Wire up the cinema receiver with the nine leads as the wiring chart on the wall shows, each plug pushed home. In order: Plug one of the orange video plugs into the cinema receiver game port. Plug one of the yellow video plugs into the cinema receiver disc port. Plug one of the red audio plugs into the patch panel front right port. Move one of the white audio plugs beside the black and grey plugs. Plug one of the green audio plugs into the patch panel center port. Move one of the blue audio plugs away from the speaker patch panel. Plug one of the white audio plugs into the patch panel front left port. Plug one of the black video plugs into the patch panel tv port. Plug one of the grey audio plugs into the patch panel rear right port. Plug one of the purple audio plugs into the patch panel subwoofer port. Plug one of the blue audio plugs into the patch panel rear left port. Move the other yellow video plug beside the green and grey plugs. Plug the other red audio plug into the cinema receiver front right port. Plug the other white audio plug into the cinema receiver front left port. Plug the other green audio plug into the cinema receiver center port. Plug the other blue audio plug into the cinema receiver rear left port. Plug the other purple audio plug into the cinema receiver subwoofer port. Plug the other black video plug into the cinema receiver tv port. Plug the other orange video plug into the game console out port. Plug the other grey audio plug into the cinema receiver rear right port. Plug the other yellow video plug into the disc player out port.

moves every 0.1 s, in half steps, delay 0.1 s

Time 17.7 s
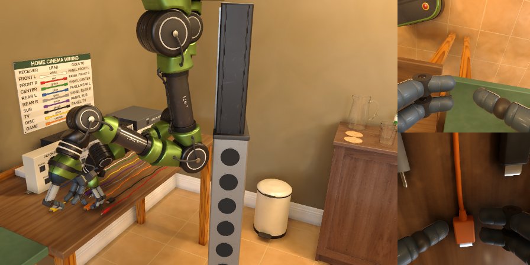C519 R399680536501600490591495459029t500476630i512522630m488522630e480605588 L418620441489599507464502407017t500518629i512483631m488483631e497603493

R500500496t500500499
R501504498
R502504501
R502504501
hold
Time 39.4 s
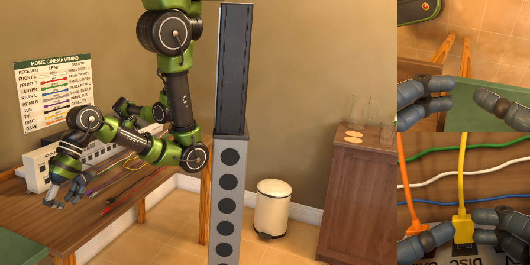C519 R409669683493600500458497409015t500483628i512516630m488515630e469602610 L418620441489599506464502407017t500518629i512483631m488483631e497603493

R485498508t500516490i500486492m500487493
R482498509t500517488i500485491m500486492
R480498508t500517489
R479498510m500485492
R477498511t500516490
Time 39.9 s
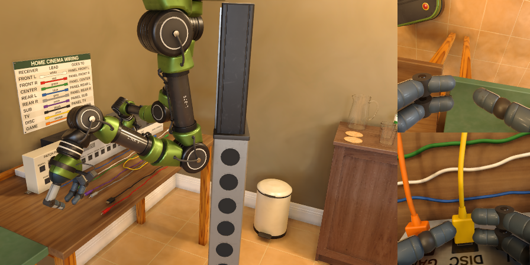C519 R408669684493600500457497410014t500484627i512516630m488515630e467601611 L418620441489599507464502407017t500518629i512483631m488483631e497603493

Rt500517488i500485492
R486498506
R492496503
R497496501
R501496498
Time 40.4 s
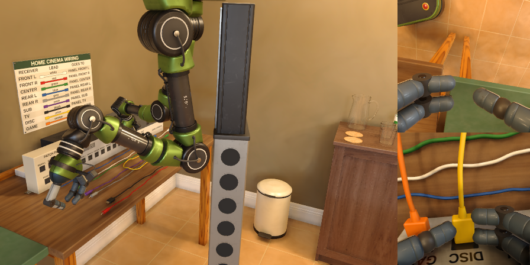C519 R407669684493600500458497409014t500484627i512516630m488515630e466601611 L419620441489599507464502407017t500518629i512483631m488483631e497603493

hold
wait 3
R501498498
hold
hold
hold
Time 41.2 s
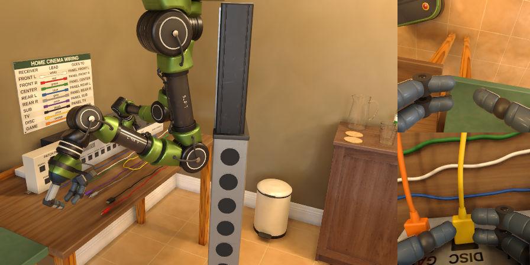C519 R407669684493600500458497409014t500484627i512516630m488515630e467601611 L418620441489599506464502407017t500518629i512483631m488483631e497603493

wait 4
Rt500513492i500488494m500489494
Rt500505498i500496499m500496499
Rt500499500i500501500m500501500
Rt500498500i500502500m500502500
Rt500497499i500503499m500503499
Rt500497500i500504500m500504500
Rt500495501i500505500m500505500
hold
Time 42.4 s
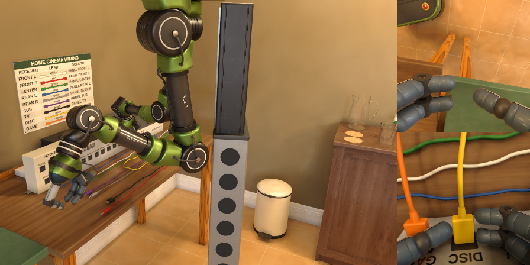C519 R407669684493600500458497409023t500480627i512520630m488520630e467601611 L418620441489599506464502407017t500518629i512483631m488483631e497603493

Rt500497502
Rt500497502
R504498500t500497502
R511486496t500497502m500501501
R516472490t500497502
R526458470500496500500t500497501
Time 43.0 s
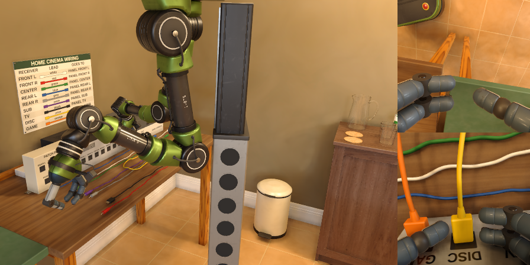C519 R407668684493600500458497409029t500476629i512523630m488523630e467601610 L418620441489599507464502407017t500518629i512483631m488483631e497603493

R531450446499490502500t500500499
R529460405499480502500t500501499
R523474368499470502500
R517490343499462502500
R512498332497456501500
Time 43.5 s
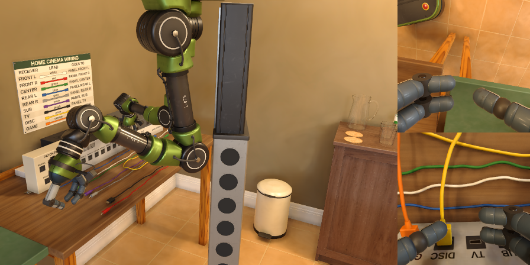C519 R412661671492600500466497406031t500475630i512523630m488523631e477604601 L418620441489599506464502407017t500518629i512483631m488483631e497603493

R509502328497452501500
R508504326497450501500
R508506326496446503500
R508506326495444502500
R508506326495442502500
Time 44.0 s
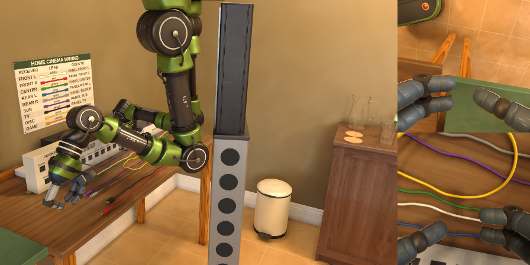C519 R414661638493600497497497400031t500475629i512523630m488523631e497604589 L418620441489599506464502407017t500518629i512483631m488483631e497603493

R509506324495440502500
R509508324495440502500
R508508326495440502500
R507508325495440502500
R507508325495440502500
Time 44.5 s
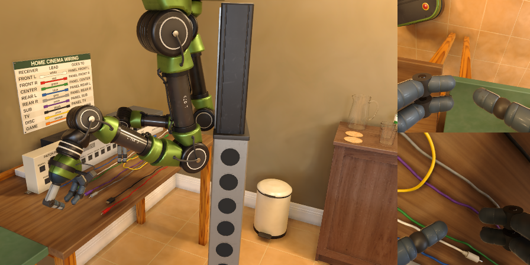C519 R415663603494600493536495407031t500475629i512523630m488523631e511602594 L418620441489599507464502407017t500518629i512483631m488483631e497603493

R507510323495440502500
R507514323495442502500
R507516323495444502500
R507518323493448501500
R507518327494452499500
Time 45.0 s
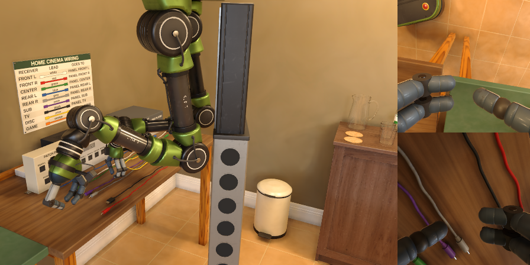C519 R416665569497599490570495428031t500475629i512523630m488523631e506602603 L418620441489599506464502407017t500518629i512483631m488483631e497603493

R507518334496458500500
R507518352496464500500
R505516373496470500500
R505512400497478501500
R504508424497484501500
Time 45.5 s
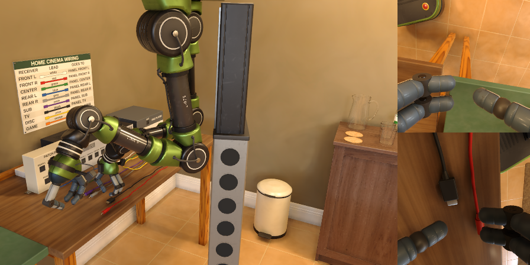C519 R418668538500599487587494451031t500475629i512523630m488523631e493605599 L418620441489599507464502407017t500518629i512483631m488483631e497603493

R503504453
hold
hold
R501500498
hold
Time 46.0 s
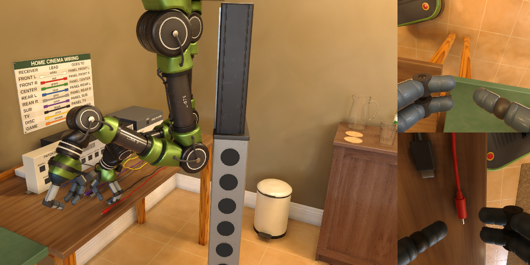C519 R418670528501599486590494457031t500475629i512523630m488523631e488605595 L418620441489599507464502407017t500518629i512483631m488483631e497603493

hold
R501514503t500505500i500495500m500495500
R501528503
R501540503498498499500t500505500m500495499
R501544503t500502499i500499500m500498499
R501542503t500508496i500494498m500494497
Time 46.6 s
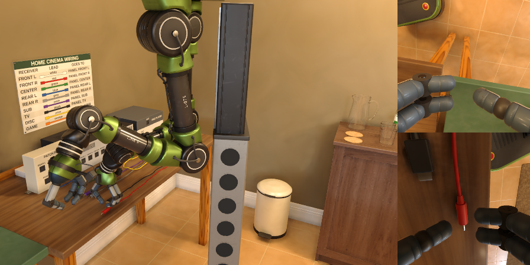C519 R418674528501599486590493457021t500480629i512518630m488519631e488605594 L418620441489599507464502407017t500518629i512483631m488483631e497603493

R502536501t500503499i500498500m500498500
R502528501500500500500t500507497i500495498m500495498
R502520501t500497502i500501501m500501501
R502512501m500502501
hold
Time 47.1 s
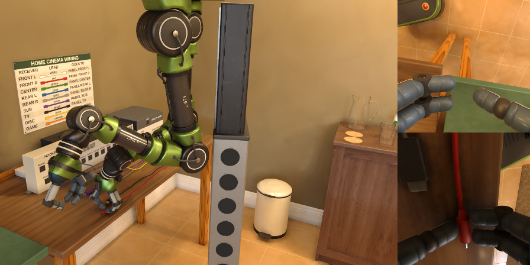C519 R418680529502599486590493458013t500485628i512515629m488515629e488605594 L418620441489599507464502407017t500518629i512483631m488483631e497603493

Rt500497502
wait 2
R502506501t500502502i500495500m500496500
R502508501t500503502
R502508501m500495500
Rt500503501m500495500
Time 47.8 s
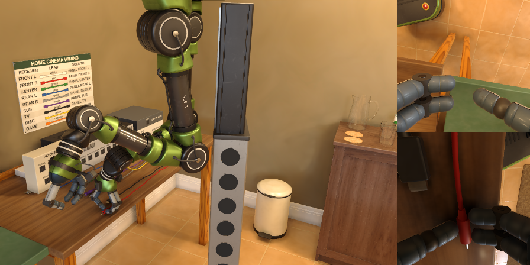C519 R418681529501599486590493458010t500487628i512513630m488514630e487605593 L418620441489599507464502407017t500518629i512483631m488483631e497603493

Rt500499501i500499500m500501500
R504506500t500506497i500494497m500495497
R504494500t500512492i500488494m500490494
R504476502500502500500t500517487i500485491m500486491
R496450509500512500500t500516489
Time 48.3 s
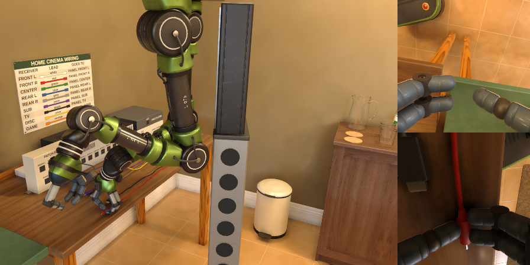C519 R418680529501599486590493458005t500489627i512511630m488512630e487605593 L418620441489599507464502407017t500518629i512483631m488483631e497603493

R486432520500524500500t500512493i500487493m500489494
R467432544500542500500t500509496i500489494m500491495
R448442568498554499500i500488494m500490495
R434458583499564497500t500512493i500486492m500488494
R427474589501570498500t500514491i500485491m500487493
